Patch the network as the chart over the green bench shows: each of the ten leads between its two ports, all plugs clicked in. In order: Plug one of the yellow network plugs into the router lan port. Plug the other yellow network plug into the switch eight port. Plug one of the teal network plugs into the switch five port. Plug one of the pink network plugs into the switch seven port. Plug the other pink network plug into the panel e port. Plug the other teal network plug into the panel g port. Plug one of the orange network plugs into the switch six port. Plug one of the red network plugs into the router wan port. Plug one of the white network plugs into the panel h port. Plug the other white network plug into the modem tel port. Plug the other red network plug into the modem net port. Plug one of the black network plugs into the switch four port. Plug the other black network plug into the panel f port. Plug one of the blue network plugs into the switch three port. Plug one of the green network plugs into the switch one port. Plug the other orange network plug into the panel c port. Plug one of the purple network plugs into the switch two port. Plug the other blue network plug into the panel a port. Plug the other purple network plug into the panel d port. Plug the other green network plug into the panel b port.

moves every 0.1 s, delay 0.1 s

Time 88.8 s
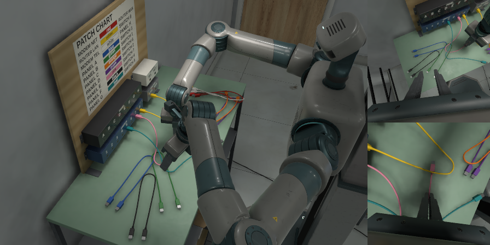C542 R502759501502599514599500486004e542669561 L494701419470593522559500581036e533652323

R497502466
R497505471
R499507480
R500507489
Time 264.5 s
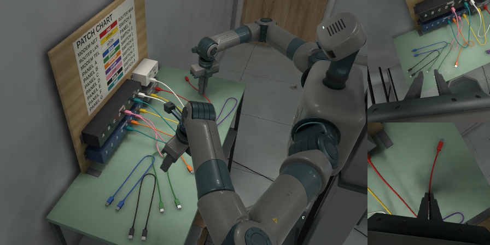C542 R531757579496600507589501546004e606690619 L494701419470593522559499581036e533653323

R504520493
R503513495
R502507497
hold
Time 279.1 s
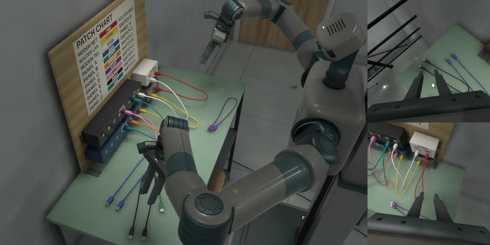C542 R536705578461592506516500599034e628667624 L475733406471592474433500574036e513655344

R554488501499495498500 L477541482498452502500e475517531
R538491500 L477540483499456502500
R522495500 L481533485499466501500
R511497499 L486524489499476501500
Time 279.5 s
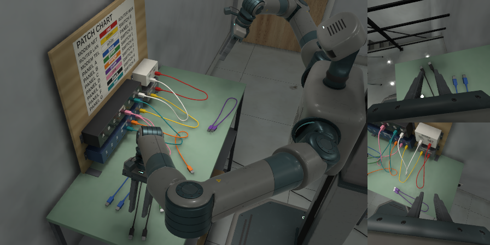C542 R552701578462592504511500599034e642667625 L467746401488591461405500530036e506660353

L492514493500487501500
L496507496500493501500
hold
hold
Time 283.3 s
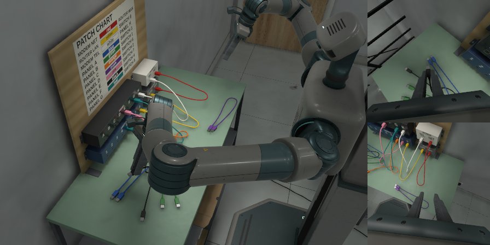C542 R554701578463593503510500599034e642667625 L464733445463591481455500589014e498650375

L502474563501541500500
R501499499 L501475563501541500500
L501474563501540500500
L501475563501538500500
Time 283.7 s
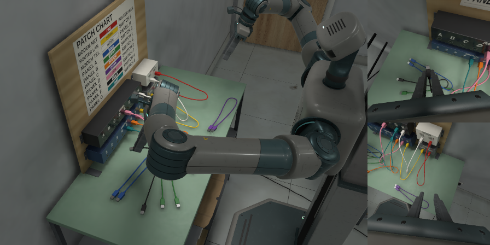C542 R554701578463593503510500599034e642667625 L465725465459591500499500600014e497646382

L501477563500535500500e496492529
L499481562500527500500e495494536
L494487558501519500500e494497541
L484495547501511500500
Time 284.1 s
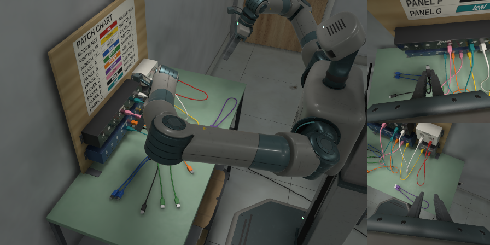C542 R554701578463593503510500599034e642667625 L465719485462592512531500595014e496644393

L476504535
L473516522
L477526513
L485535506
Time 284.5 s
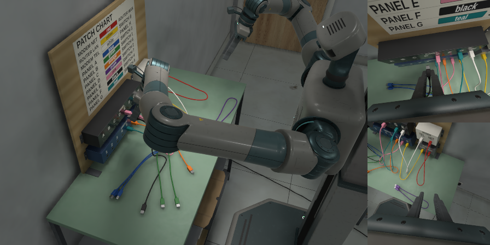C542 R554701578463593503510501599034e642667625 L457723495463592515536500593014e494648402

L492542502
L497546500
L499547499
L499543499
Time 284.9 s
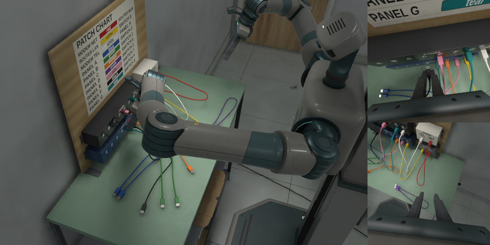C542 R554701578463593503510501599034e642667625 L455737496463592515536500593014e492656404

L498537500e497520506
L497526500
L498516500
L498508499
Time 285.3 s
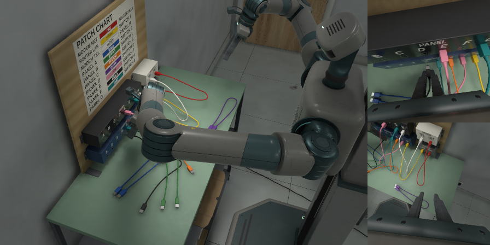C542 R554701578463593503510501599034e642667625 L454747497463592515536500593014e491662406

hold
L500501499
hold
hold
hold
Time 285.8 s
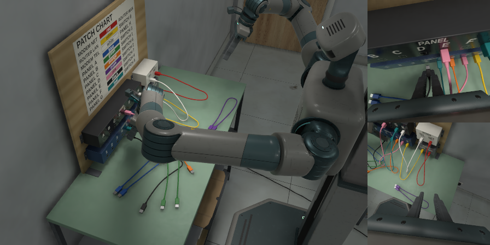C542 R554701578463593503510501599034e642667625 L453748497463592515536500593014e491662406

hold
hold
L501499498
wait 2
L498498498
L496498499
L493498500
L492498502
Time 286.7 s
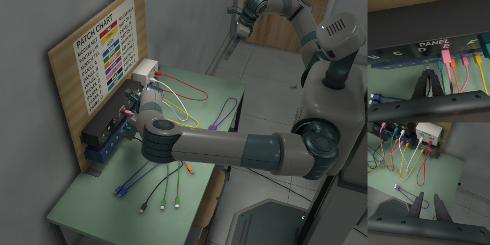C542 R554701578463593503510501599034e642667625 L452748497463592515536499593014e491662406

L492499502
L493499502
hold
hold
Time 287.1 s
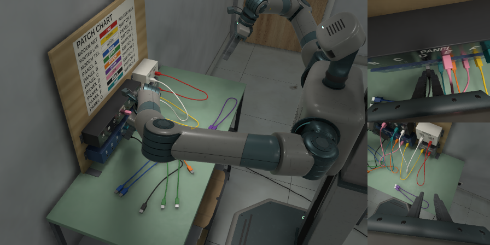C542 R554701578463593503510501599034e642667625 L450748498463592515536500593014e491663407

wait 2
L497499500
L495499501
L493499502
L491499502
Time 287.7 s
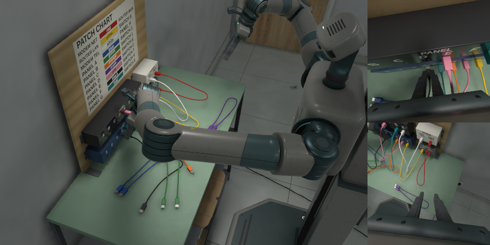C542 R554701578463593503510501599034e642667625 L449748498463592515536500593014e491663408

L491499502
L490499502
L490499502
hold
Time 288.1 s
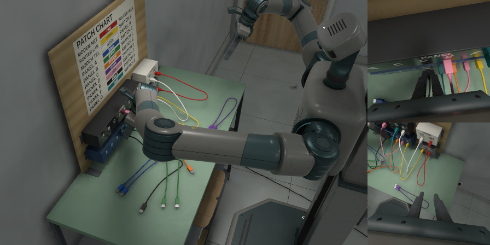C542 R554701578463593503510501599034e642667625 L448748498464592514536500593014e491664409

hold
hold
L497499499
L500499498
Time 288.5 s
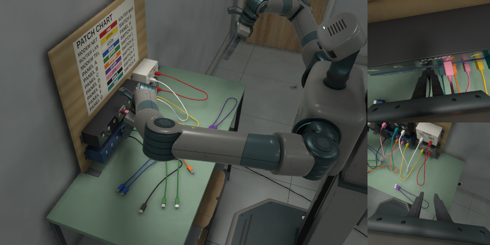C542 R554701578463593503510501599034e642668625 L448748498464592514536500593014e491664409

L501499498
L501499498501500501510
L501499498500500501509
hold
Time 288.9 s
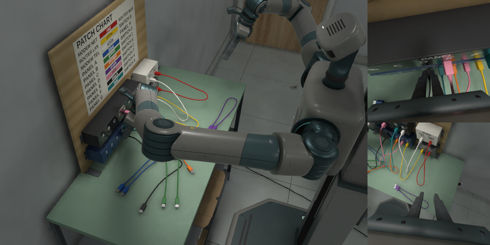C542 R554701579463593503510501599034e642667625 L448748498463592515536499593024e491663408

hold
L502498499
L503493498
L505488497
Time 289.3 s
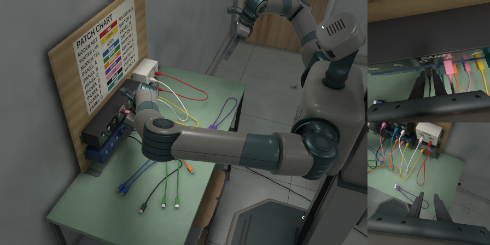C542 R554701578463593503510501599034e642667625 L448748498462591515536500593023e491663408

L507484497
L507484497
L506488497
hold
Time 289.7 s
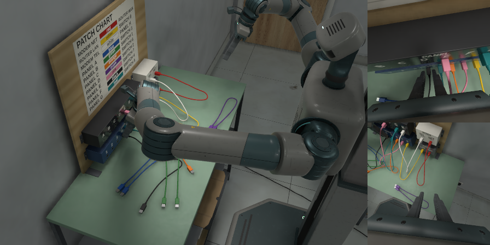C542 R554701578463593503510501599034e642667625 L450744498462591515536500593023e491660406

hold
hold
hold
L502494498
L505488497
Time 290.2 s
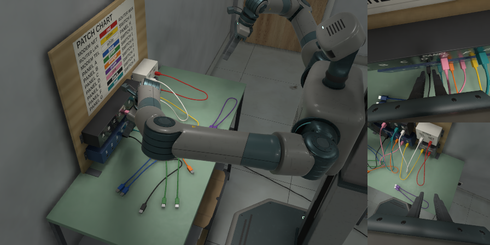C542 R554701578463593503510501599034e642667625 L450743497462591515536500593023e492660406

L510476496
L515465494
L519454492
L522450490500499500500
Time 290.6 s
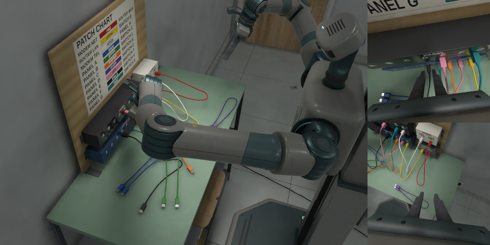C542 R554701578463593503510501599034e642667625 L453735496462591515536500593023e493654403

L522453483500495500500e508470486
L521461475500489499503e509471483
L519478461500479499500
L517495447500470500504
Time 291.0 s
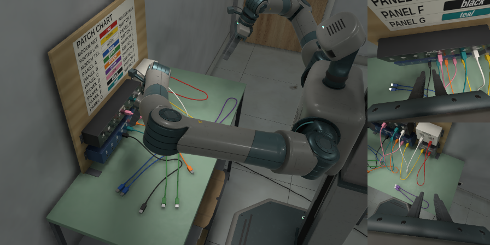C542 R554701578463593503510501599034e642667625 L460721491461591512529499596026e495645398

L514510437500463500500
L513521431500459500500
L512527429500456500500
L513531428499455500504
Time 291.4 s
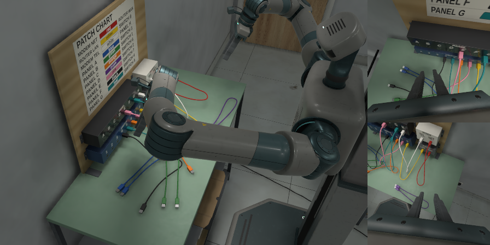C542 R554701578463593503510501599034e642667625 L464724471459591497489499599028e496645389

L513532428499455500500e501512479
L513532428499455500500e501515478
L513533429499455500500
L513535431499456500504
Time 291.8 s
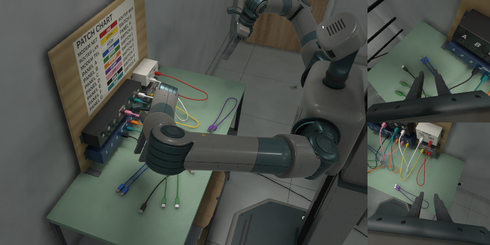C542 R554701578463593503510501599034e642667625 L468734448466591477443499582032e497650381

L512536436499460500500
L511536444499466500500
L508530458499475500500
L506522471499484500500
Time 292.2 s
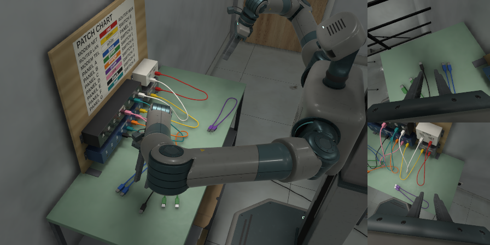C542 R554701578463593503510501599034e642667625 L471746428479591464413500550036e497657372

L503513484
L502506492
L501502497500499500500
hold
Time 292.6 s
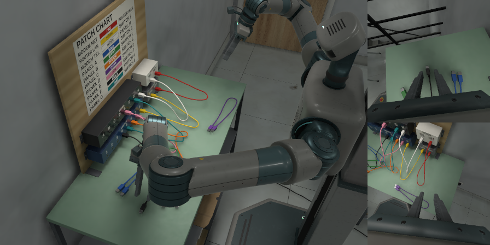C542 R554701578463593503510501599034e642667625 L471751423483591462409500541036e498660370

hold
L502504500500498501497
L502509500500496501496
L502516499500494501500e496507508
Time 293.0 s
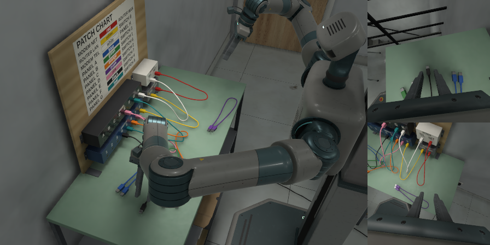C542 R554701578463593503510500599034e642667625 L472752423483591461408499539032e497660371

L502521497500493500500
L501523495
L500522493
L499516493
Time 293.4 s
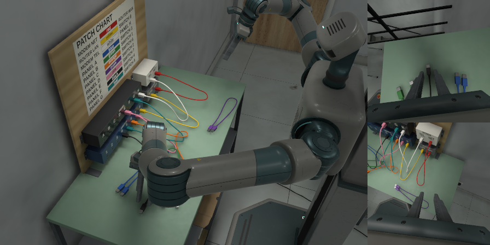C542 R554701578463593503510501599034e642667625 L472759422486591460406500534032e496664372

L499510495
L500505497
hold
hold
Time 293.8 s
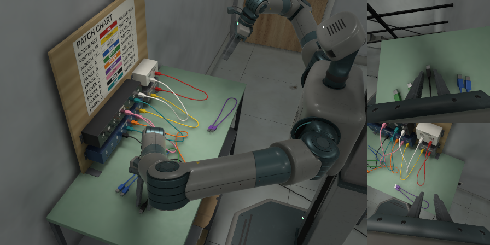C542 R554701578463593503510500599034e642667625 L471762421486591460406500534032e496665372

hold
L501499499500500500468
hold
hold
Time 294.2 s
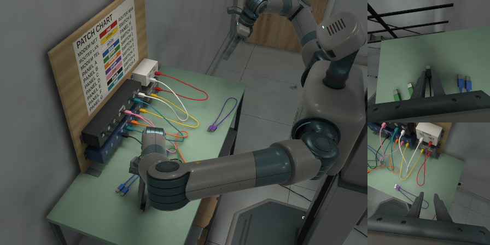C542 R554701578463593503510500599034e642667625 L472762421486591460406500534014e496665372

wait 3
L501495501
L502490504
L503480509500502500500
L504472516500504500500
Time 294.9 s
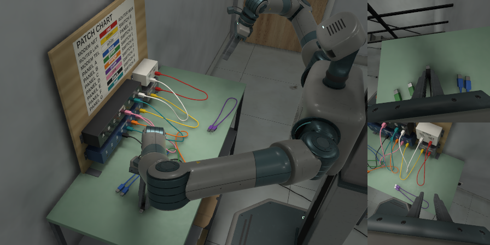C542 R554701578463593503510500599034e642667625 L472760422485591460406500534014e496664372

L504465525500511500500
L504461534500519500500
L503461543500526500500e497475523
L502462549501531500500e498473527
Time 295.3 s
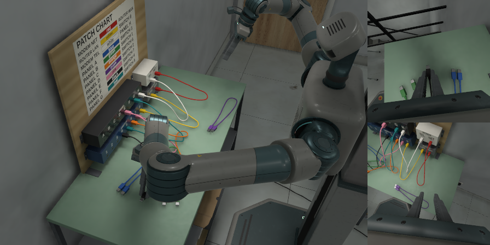C542 R554701578463593503510500599034e642667625 L473749430480591463411500546014e496657377

L501465553501533500500e498476528
L501466555501534499500
L502466556500534499500
L502466556500535500500
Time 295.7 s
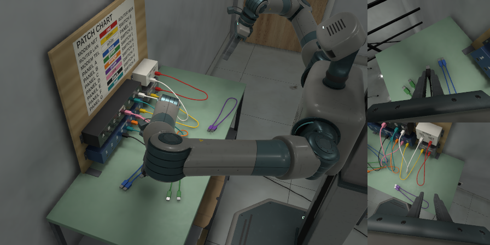C542 R554701578463593503510501599034e642667625 L473738447469591473434500575014e496650386

L502467556501535500500
L501467555501535500500
L501469556501534500500e501484522
L501471557501534500500e501486523
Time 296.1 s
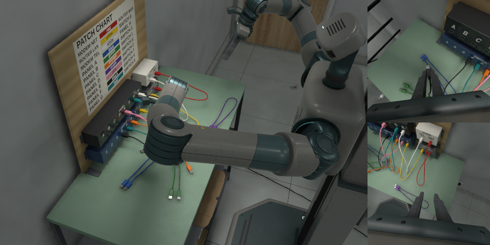C542 R554701578463593503510501599034e642667625 L474728466461591487467500595014e496644393

L502477559501534500500e500490525
L502483561501535500500
L502487562501534500500
L501490563501531500500
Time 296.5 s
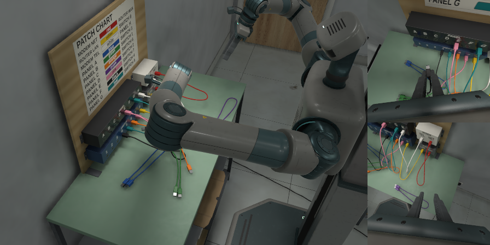C542 R554701578463593503510501599034e642667625 L475721485459591502505500600014e496642401

L500492561501525500500
L497494558500519500500
L490499549
L482504538501506500500
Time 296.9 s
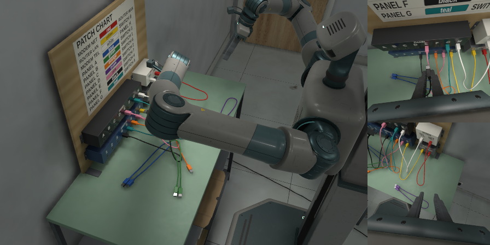C542 R554701578463593503510500599034e642667625 L474718505462592513532500595014e496643414

L475509526
L471512517
L473515511
L478514507
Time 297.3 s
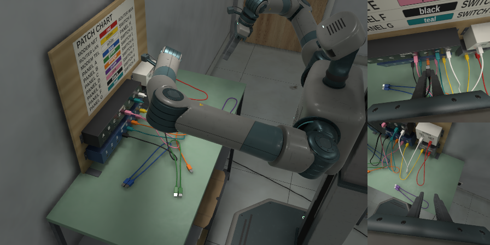C542 R554701578463593503510500599034e642667625 L467722514463592515535499594014e495648420

L485511504500500501500
L491507502
L495503501
hold
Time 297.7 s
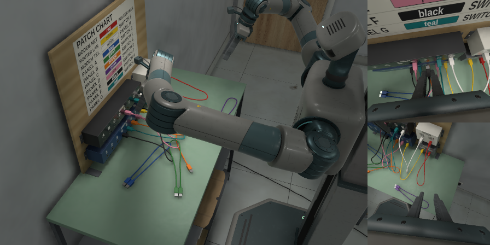C542 R554701578463593503510501599034e642667625 L462725516463592515535499594014e495651422

hold
hold
hold
hold
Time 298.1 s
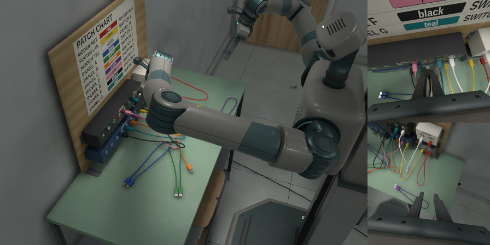C542 R554701578463593503510501599034e642667625 L461726516462591515535499594014e494651422

hold
hold
L498499499
L495499500
L493499501
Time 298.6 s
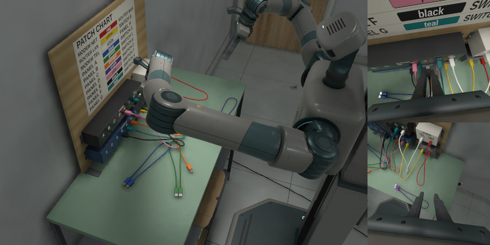C542 R554701578463593503510501599034e642667625 L461726516462592515535499594014e494651422

L492499501e501500506
L492499501
L493499501
hold
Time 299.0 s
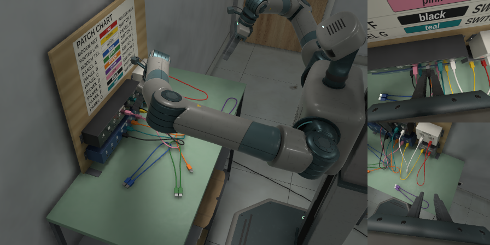C542 R554701578463593503510501599034e642667625 L458726517463592515535499594014e495651424

hold
hold
hold
L497499501
L495499501
